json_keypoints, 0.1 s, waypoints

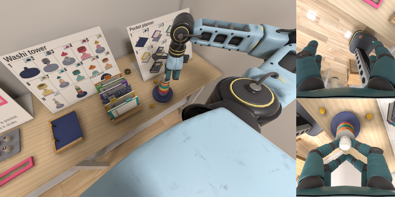R 317 -361 151, 0 0 -100, 74 -67 0, 13, tips 19 -15 130, 19 14 130, -19 7 128, -19 -4 128. L 267 433 249, -1 0 -100, 34 -94 -1, 112, tips 19 66 131, 19 -66 131, -19 -66 131, -19 66 131. Base. Head -40 59. Camera 103 -44 557, 40 -33 -85, -64 -77 0
{"right": {"points": [316.7, -361.1, 270.5, 304.7, -350.1, 150.5, 329.1, -372.0, 150.5], "thumb": [18.7, -14.8, 129.9], "index": [18.6, 14.2, 130.5], "middle": [-18.6, 6.7, 128.3], "ring": [-18.6, -4.0, 128.0]}, "left": {"points": [267.9, 432.0, 368.9, 289.7, 370.6, 248.5, 244.8, 494.4, 249.3], "thumb": [18.6, 66.1, 131.0], "index": [18.6, -66.1, 131.0], "middle": [-18.6, -66.1, 131.0], "ring": [-18.6, 66.1, 131.0]}, "base": [0.0, 0.0, 0.000], "head": [-0.698, 1.024]}

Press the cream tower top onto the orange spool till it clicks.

{"right": {"points": [317.3, -360.5, 267.0, 309.5, -353.6, 147.0, 324.3, -367.0, 146.9], "thumb": [18.7, -0.9, 124.1], "index": [18.6, -8.7, 119.0], "middle": [-18.6, -8.4, 120.0], "ring": [-18.6, 11.9, 119.1]}, "left": {"points": [267.7, 431.8, 368.8, 289.5, 370.8, 248.2, 244.8, 494.6, 249.4]}, "base": [-0.1, -0.2, 0.000], "head": [-0.685, 1.024]}
